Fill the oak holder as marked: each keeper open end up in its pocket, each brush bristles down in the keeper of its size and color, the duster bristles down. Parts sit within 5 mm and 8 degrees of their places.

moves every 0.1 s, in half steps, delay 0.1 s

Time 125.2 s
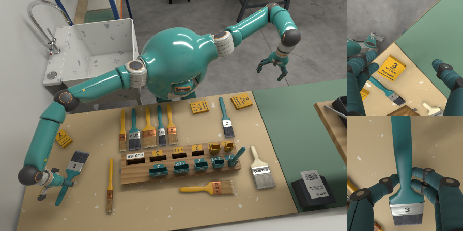C563 R364733287501600505403500524017t500483644i512517646m488516646e382665355 L616710416500600500579500439092t500555646i512446647m488446647e621672488

hold
R502500500
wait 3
B496502495
B486506482
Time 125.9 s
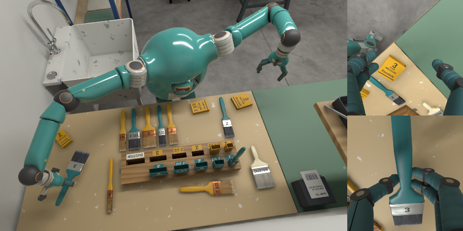C563 R364733286501600505403500524017t500483644i512517646m488516646e382665355 L616710416500600500579500439092t500555646i512446647m488446647e621672489

B473511464
R498494510 B461516449
R498494510500500500500 B455519441
B455520442
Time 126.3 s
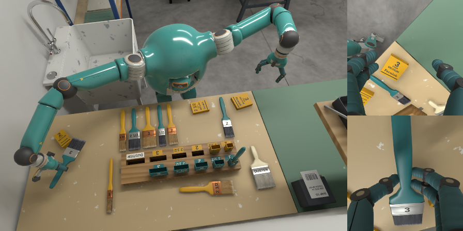C563 R350734311502600505406500533017t500483644i512517646m488516646e375665378 L613710415500600500573500431092t500555646i512446647m488446647e626672487

B461517449
B472512462
B486506481
hold
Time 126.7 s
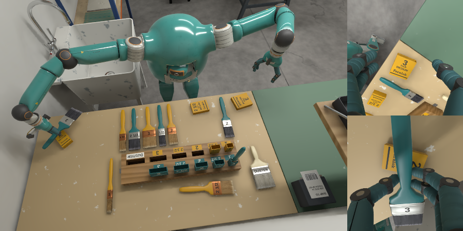C563 R332732354502600504412500547017t500483644i512517646m488516646e367665415 L609710417500600500562500421092t500555646i512446647m488446647e632672484

R500504492
hold
hold
hold
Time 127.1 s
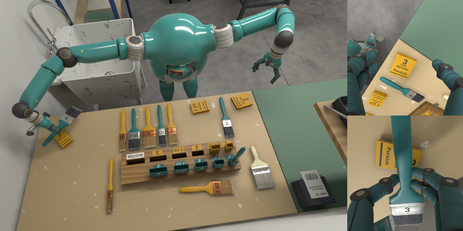C563 R332733354503600504412500548017t500483644i512517646m488516646e367665416 L609710415500600500561500421092t500555646i512446647m488446647e632672484

hold
hold
hold
hold
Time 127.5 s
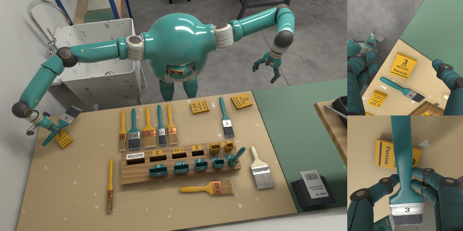C563 R332733355502600505412500548017t500483644i512517646m488516646e367665416 L609710416500600500561500421092t500555646i512446647m488446647e632672484

R512480496500492500500
R526460490496484500500
R550448480486468496500
R572446472474452492500
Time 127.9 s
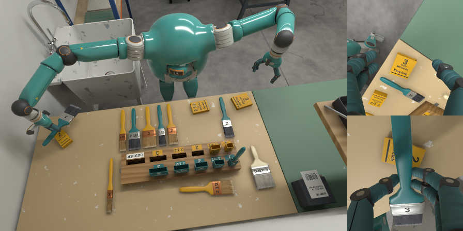C563 R336728353502600502408501540017t500483644i512517646m488516646e367664418 L609710416500600500561500421092t500555646i512446647m488446647e632672484

R586446466464444488500
R590448463456442484500
R594450461454444480500t500521491m500482492
R600452457454446478500
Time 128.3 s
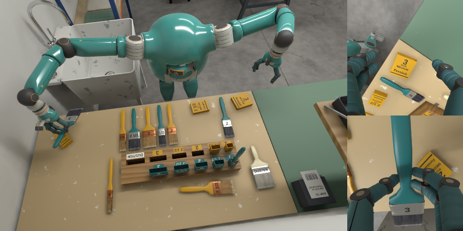C563 R355716345516596476401515497017t500483644i512517646m488516646e363664430 L609710416500600500561500421092t500555646i512446647m488446647e632672484

R602456455458452478500
R604456455458458476500
R608456453460466476500
R606458455462472476500e498510496
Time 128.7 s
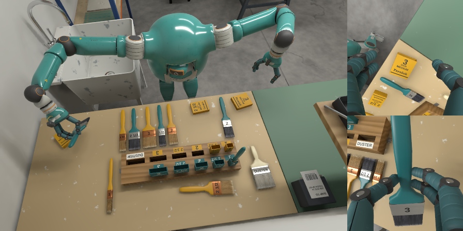C563 R378706336541580457412523458017t500483645i512517646m488516646e362665435 L609710416500600500561500421092t500555646i512446647m488446647e632672484

R610460453460478476500e500508494
R610460453460486476500
R610466455462494478500
R610466457462502478500
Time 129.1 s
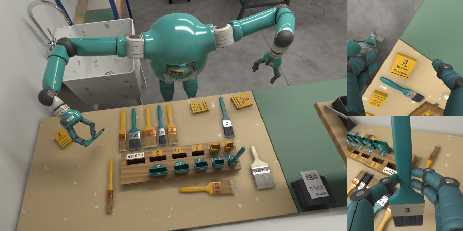C563 R402696325560557444423521440017t500483645i512517646m488516646e362666433 L609710416500600500561500421092t500555645i512446647m488446647e632672484

R608468459460508480500
R604470461460512482500
R592476465466516486500
R576482472474518492500
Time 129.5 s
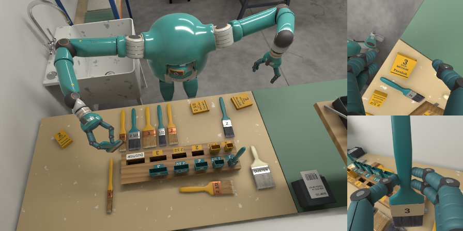C563 R423689317563532429422515439017t500483645i512517646m488516646e363665430 L609710416500600500561500421092t500555646i512446647m488446647e632672484

R574480476474518494500
R584478474474524494500
R596476467476530498500
R600480465480536504500
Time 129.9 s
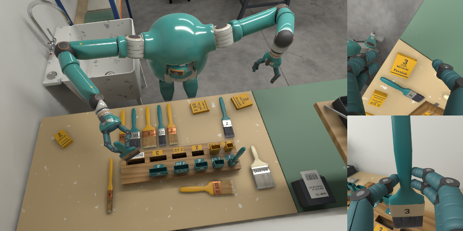C563 R442684310549512414413507451017t500483645i512517646m488516646e367661420 L609710416500600500561500421092t500555646i512446647m488446647e632672484

R598482465486540504500
R596486467492542504500
R586492472496540502500
R564504478498532500500
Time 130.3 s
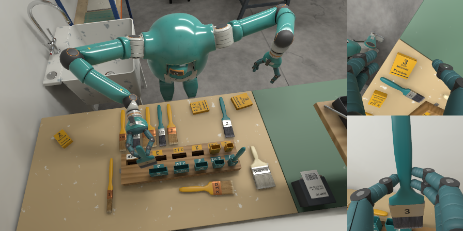C563 R463681303523506403403500477017t500483645i512517646m488516646e386650397 L609710416500600500561500421092t500555646i512446647m488446647e632672484

R540512484500520500500
R518510492500510500500
hold
hold
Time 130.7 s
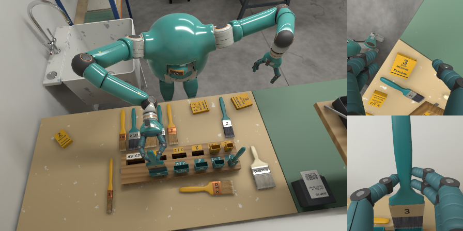C563 R470683300509506401400500491017t500483645i512517646m488516646e403647385 L609710416500600500561500421092t500555646i512446647m488446647e632672484

hold
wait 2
R500498498
hold
R500498500
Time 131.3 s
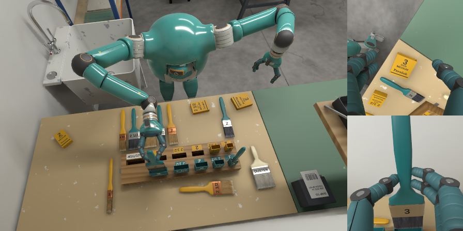C563 R470683300509506401400500491017t500483645i512517646m488516646e403647385 L609710416500600500561500421092t500555646i512446647m488446647e632672484

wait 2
R500500500
R500506500
R498514498500500498500
R498518500
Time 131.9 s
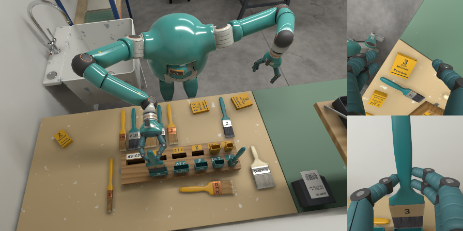C563 R470683300509506401400500491017t500483645i512517646m488516646e403647385 L609710416500600500561500421092t500555646i512446647m488446647e632672484

R500520500
R502520500
R502526500
R500534500
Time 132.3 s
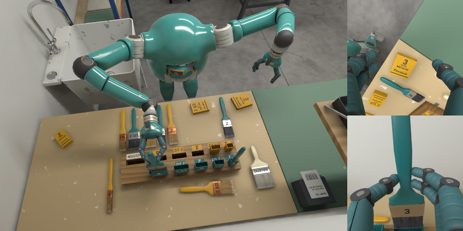C563 R469688300509506401400501491017t500483645i512517646m488516646e403649383 L609710416500600500561500421092t500555646i512446647m488446647e632672484

R500540500
R500546500
R500548500
R500542500
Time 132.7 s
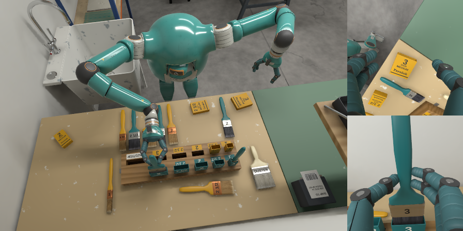C563 R470697300509506401400501491017t500483645i512517646m488516646e405654380 L609710416500600500561500421092t500555646i512446647m488446647e632672484

R500536500
R502534500
R502532500e510512490
R500528500e510508492
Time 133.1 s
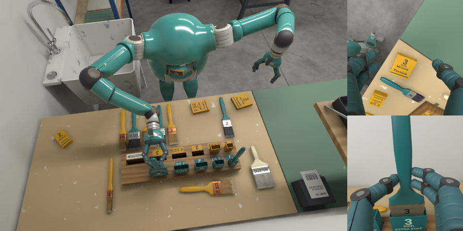C563 R470705300509506401400501491017t500483645i512517646m488516646e406658378 L609710416500600500561500421092t500555646i512446647m488446647e632672484

R500522500
R500518502
R500512500
R500508500
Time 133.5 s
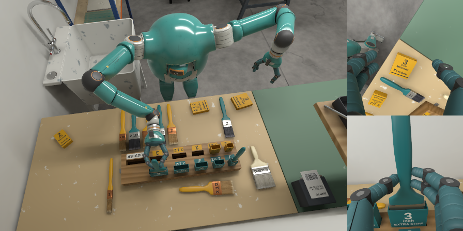C563 R470710300509505401400501491017t500483645i512517646m488516646e408661376 L609710416500600500561500421092t500555646i512446647m488446647e632672484

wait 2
Rt500511496i500491497m500491497
Rt500499500i500499500m500499500
Rt500499500i500501500m500501500
Rt500498500i500503500m500503500
Rt500497500i500504500m500504500
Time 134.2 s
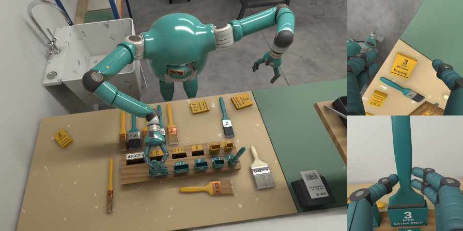C563 R470711300509505401400501491020t500481645i512519647m488517647e408661376 L609710416500600500561500421092t500555645i512446647m488446647e632672484

Rt500494500i500506500m500507500
hold
Ri500502500
Ri500501500
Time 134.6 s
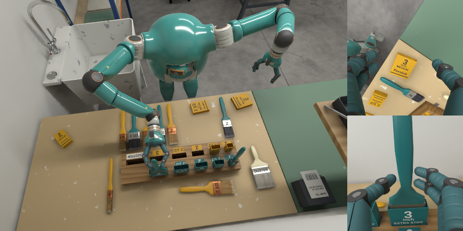C563 R470711300509506401400501491031t500475645i512524647m488523647e408661376 L609710416500600500561500421092t500555645i512446647m488446647e632672484

hold
R498498508
R496494524
R496490542
